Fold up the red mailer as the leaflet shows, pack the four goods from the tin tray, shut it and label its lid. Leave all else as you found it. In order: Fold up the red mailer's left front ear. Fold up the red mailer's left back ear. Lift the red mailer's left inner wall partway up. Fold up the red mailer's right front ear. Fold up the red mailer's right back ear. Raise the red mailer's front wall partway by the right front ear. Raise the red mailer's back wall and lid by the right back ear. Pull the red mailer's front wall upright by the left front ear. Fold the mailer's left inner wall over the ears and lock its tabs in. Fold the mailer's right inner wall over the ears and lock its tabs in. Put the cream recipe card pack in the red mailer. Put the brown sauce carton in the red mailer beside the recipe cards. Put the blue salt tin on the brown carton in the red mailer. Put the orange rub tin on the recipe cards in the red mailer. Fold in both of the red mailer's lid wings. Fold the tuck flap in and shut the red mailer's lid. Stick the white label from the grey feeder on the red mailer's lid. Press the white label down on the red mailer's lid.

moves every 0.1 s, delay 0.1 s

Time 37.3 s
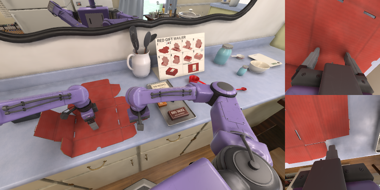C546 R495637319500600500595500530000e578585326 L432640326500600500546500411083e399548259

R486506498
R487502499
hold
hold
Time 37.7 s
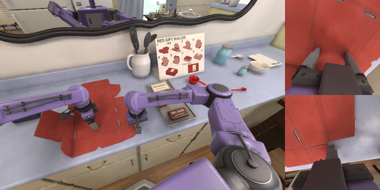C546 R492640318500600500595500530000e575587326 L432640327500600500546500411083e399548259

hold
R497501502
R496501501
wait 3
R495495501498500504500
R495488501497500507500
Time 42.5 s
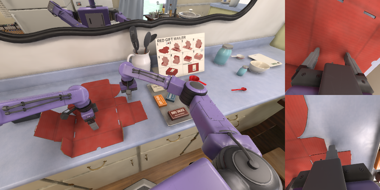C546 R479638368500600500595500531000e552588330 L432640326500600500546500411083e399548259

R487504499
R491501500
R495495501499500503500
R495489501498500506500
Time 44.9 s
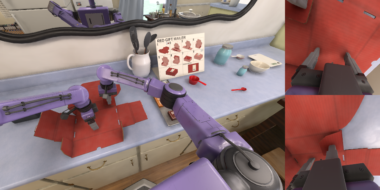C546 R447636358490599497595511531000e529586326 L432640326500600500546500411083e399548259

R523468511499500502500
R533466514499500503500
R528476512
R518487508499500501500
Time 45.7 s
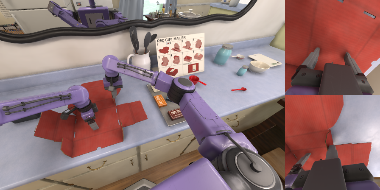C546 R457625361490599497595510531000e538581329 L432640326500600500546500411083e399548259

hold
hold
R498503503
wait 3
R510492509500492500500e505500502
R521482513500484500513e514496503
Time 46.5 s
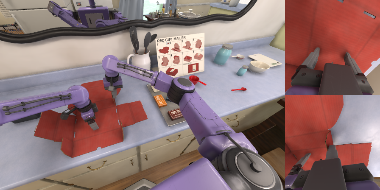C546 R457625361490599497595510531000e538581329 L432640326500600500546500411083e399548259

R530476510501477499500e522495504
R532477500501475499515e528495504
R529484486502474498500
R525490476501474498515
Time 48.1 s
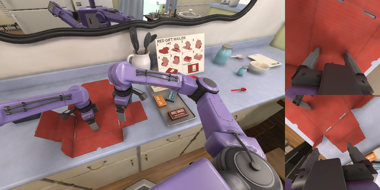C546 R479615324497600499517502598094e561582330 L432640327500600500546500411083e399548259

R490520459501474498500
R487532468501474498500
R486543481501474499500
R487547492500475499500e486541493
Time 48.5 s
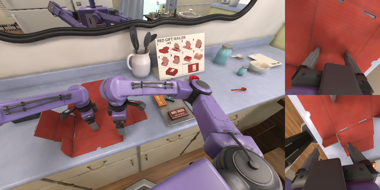C546 R477619312499600500492500600094e556585330 L432640327500600500546500411083e399548259

R489536504500482499500e490535493
R492519512e495520496
R493500517501496500500
R493489517501499501500
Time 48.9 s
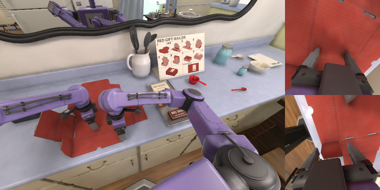C546 R473630311500600500470500595094e552596328 L432639326500600500546500411083e399548259

R493484518
R492483519502500501500
R492484522
R491485524
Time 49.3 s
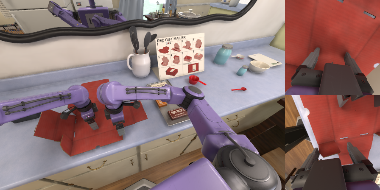C546 R472626315499600501469499595094e551593329 L432639327500600500546500411083e399548259

R491488526502501501500e495493501
R490491528503501501500e493497500
R490494528e492501499
R489496529503500501500
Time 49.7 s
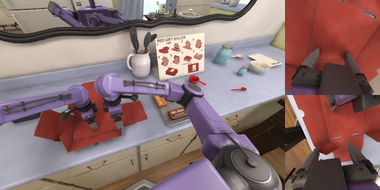C546 R469620322499600502469498595094e549590330 L432640327500600500546500411083e399548259

R490499529503500501500
R490502529503500501500
R490505529
R490508529503500500500
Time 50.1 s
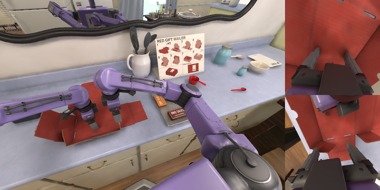C546 R466619329498600504469496595094e547590330 L432640327500600500546500411083e399548260

R490511528503500501500e491513497
R490513527504500501500
R490516525
R492515520
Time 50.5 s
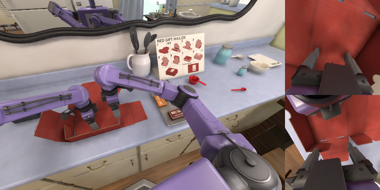C546 R463620336498600506469494595094e544591329 L432640327500600500546500411083e399548259

R502504499503501501500
R511491476502501500500e514492503
R516480463498501499500
R515478466493500497500
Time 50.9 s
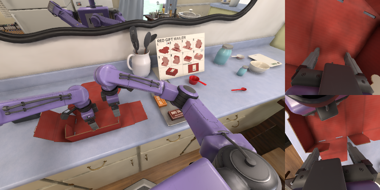C546 R464619335497600507469492595094e544592329 L432640326500600500546500411083e399548259

R504483496492500497500
R493491527e492484501
R484498551
R481502563
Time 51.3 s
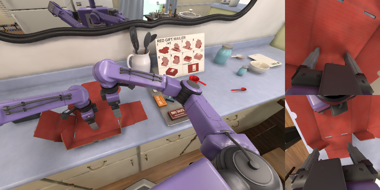C546 R466614333500600501469499595094e546585330 L432640327500600500546500411083e399548259

R480502566
R480505567
R480515561
R481528553
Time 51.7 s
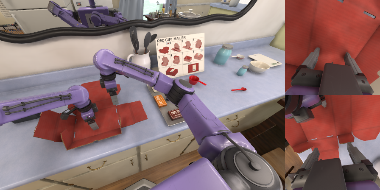C546 R460614352501600499469501595094e537583329 L432640326500600500546500411083e399548259

R486545537
R491554521
R498544505
R502525495
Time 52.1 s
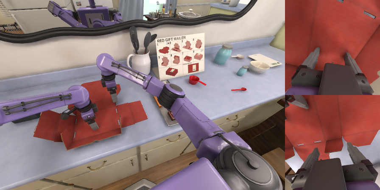C546 R456626363501600499469501595094e529587326 L432640326500600500546500411083e399548259

R504503490499500500500
R503490488496500499500
R503484488494500499500e502494502
R502483486493500498500e501492501
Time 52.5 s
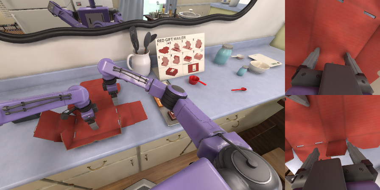C546 R457628360501600499469502595094e532589326 L432640326500600500546500411083e399548259

R503484483493500498500
R503485481493500497500
R504488480493500497500
R504490479492500497500
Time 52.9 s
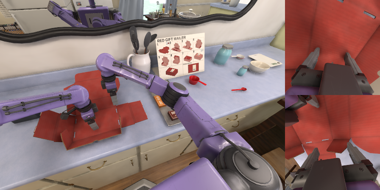C546 R459621355502600493469507595094e532586327 L432640326500600500546500411083e399548259

R505493479492500497500
R505495478491500497500
R505497477491500497500
R505500477491500497500e506499501
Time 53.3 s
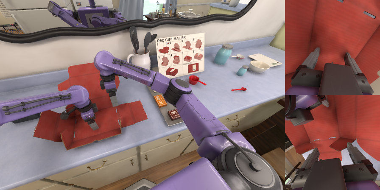C546 R460618348504599487470514594094e534582328 L432640326500600500546500411083e399548259

R505502477492500497500
R505505478492500497500
R505507479492500497500
R505509480492500497500
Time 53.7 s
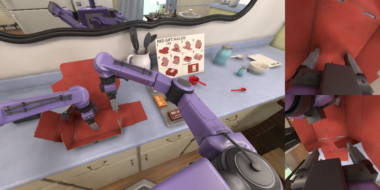C546 R462618341506598481470520593094e536582329 L432640327500600500546500411083e399548259

R503509486493500498500
hold
hold
R499506501
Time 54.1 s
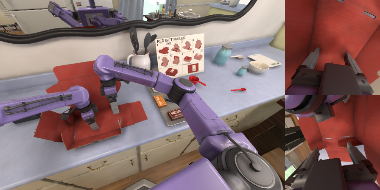C546 R463618336508597476471525592094e538582329 L432640327500600500546500411083e399549260

hold
hold
L500505499500492500495
L500494499502485499488
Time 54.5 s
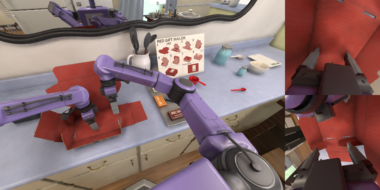C546 R463618336508597476471525592094e538582329 L432640327500600500546500411083e399549260

L500483500503477499500e501484488
R499502503500500500500 L499502503500500500500
hold
hold
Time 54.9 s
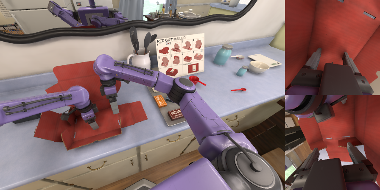C546 R464618336508597476471525592094e539582329 L432640326500600500548500412072e399548259

L499502502
hold
L500499501
L500490501
L500480501500498500496
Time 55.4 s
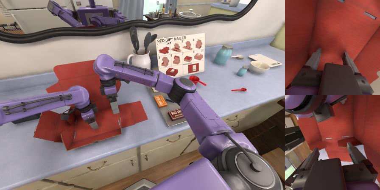C546 R464618336508597477471524592094e539581328 L432640326500600500548500412072e400548258

L501472500501491499500
L501469499502483499496
L501469497503478498500
L500469495504476498495e500478482
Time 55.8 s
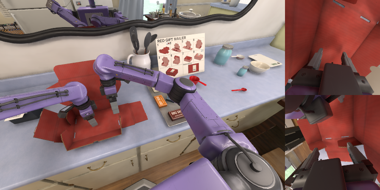C546 R464618336507597477471524592094e539581328 L432633326501600501554500416063e400543256

L498471491504475498500e497478478
L496473486504475498496
L493477482504475498500
L491479479504476498495
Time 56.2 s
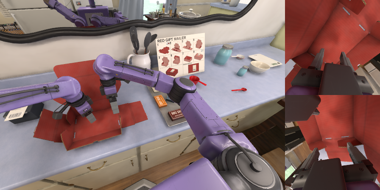C546 R464618336507597477471524592094e539581328 L432624323502600506574503433054e400536249

L490482477504475498500
L489482476504475498496
L489483475504475498500
L488483476503476499496
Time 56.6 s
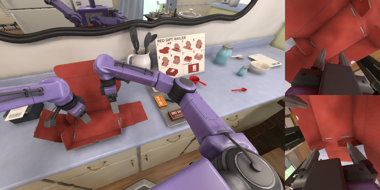C546 R464618336507597477471524592094e539581328 L429617317502599511590504456045e399529240

L487485476503476499500e499484467
L485487476503476499500
L483491475504475498500
L481494476504475498500
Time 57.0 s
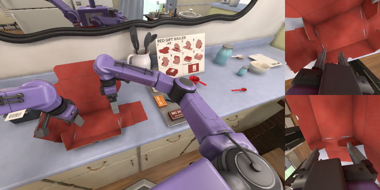C546 R464618336507597477471524592094e539581328 L425612309499599516598504481041e399523229

L479498476504475498500
L478502478504475498500
L478508480503475498500
L480517485503477499500
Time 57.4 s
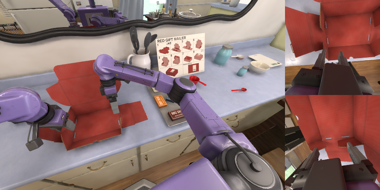C546 R464618336507597477471524592094e539582328 L419611301497598520600501508041e399519219

L486532494502483499500e505498509
L491542502502489500487e504502524
L498535506
L502521505500498500472
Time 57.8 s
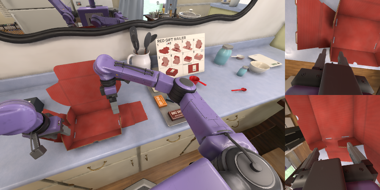C546 R464618336507597477471524592094e539582328 L414618298494597522596500529028e401518219

L504507503
L503502503498500499500
L500503507491500497500
L498504512484500495500
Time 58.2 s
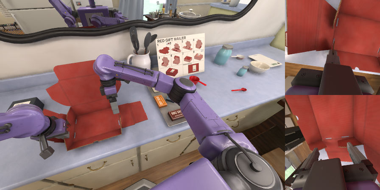C546 R464618336507597477471524592094e539582328 L414623300493597522595500531002e402519223

L496505516478500493500
L495507518477500492500
L495508518477500492500
L495509518477500492500
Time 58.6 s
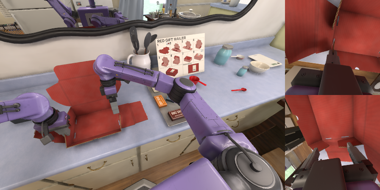C546 R464618336507597477471524593094e539582329 L413624303499600501595500531002e399524233

L495511517477500492500
R500505500500500500500 L496511516479500493500
R503511500505499502500 L498508512486500495500
R505515500510499503500
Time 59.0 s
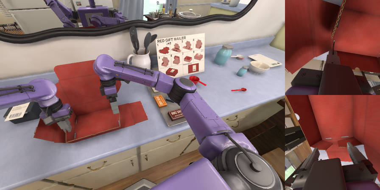C546 R464618336507597477471524593094e539582328 L412626308509596475595500531002e400534248

R505517500513499504500
R504517500512500504500 L500503503501499500534
R501516502508500503500 L499503503
R499516503504500502494e504514499 L497502502500499500500
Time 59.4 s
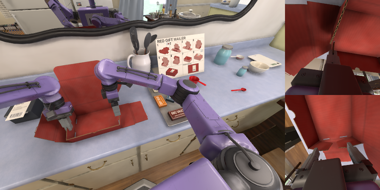C546 R465620336503600491469510595093e544585330 L411627310510594469595499530009e401537253

R497517501e500515498 L494499501
R496518499501500500480 L492494499502500500500
R496519499 L492485499505500498500e489493483
R496515499502501500482 L493476499509500496500
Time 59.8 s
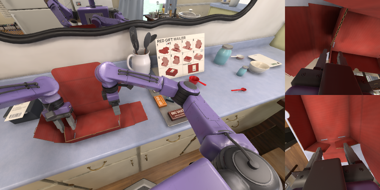C546 R465621336502600495469506595072e544587329 L411627309511595469595500531036e401537252

R495516499502501501500 L494469499512500495500
R495511501503500502491 L492464500513499494497
R496511501504500502500 L487455501513498491500
R498511502 L479450503513498488497
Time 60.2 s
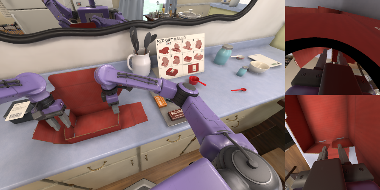C546 R463624336501600498469502595034e544588329 L408619308515597480595492531033e396533242

R498511502502500501500 L466453502512498486500e474505462
L454464499512498485497
L443480496512497485500
L438496494512497485496
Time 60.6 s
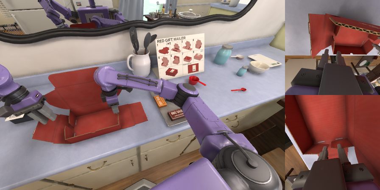C546 R463624337499600502469498595034e544589329 L400604309528596494592475531027e389533231

L437510494512497485500
L440522494512498485497
L444531495512497485500
L452535496511497487500
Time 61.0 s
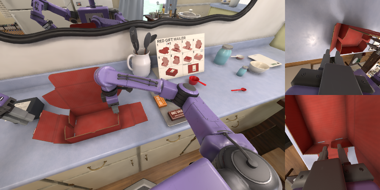C546 R463624337499600502469498595034e544589329 L381604306544590508585456529020e379542223

L467527497
L482516499504499496500
R500511501
hold
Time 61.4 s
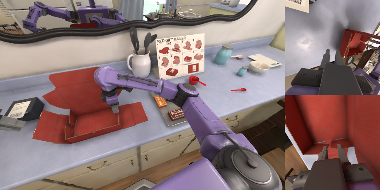C546 R463624337499600502469498595034e545589329 L369612305553583517579444526020e375551221

hold
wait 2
L500500502
L501500503
hold
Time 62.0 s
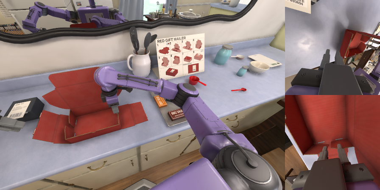C546 R463624336499600502469498595034e544589329 L369613305553583518579444525020e374551221

L501500503
hold
hold
hold
R500511501504501501500 L495515507501500496500
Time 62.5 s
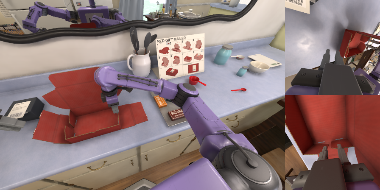C546 R463624336499600502469498595034e544589329 L369612305553583518579444525020e375551221

R500511501508501502503 L492530512502501492500
R500511501512501504500e509512499 L497544515503501489500
R500511500512501504500e508515498 L504547515503501489500
R500511499509500503500e506514498 L507535510503500492500
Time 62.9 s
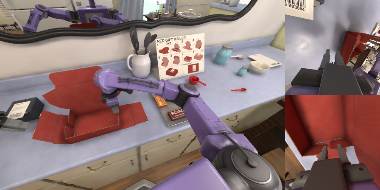C546 R463624337497599511470488595034e546589329 L368621308560578518574437524020e374555225

Re504509499 L506520506
L503507502
hold
hold
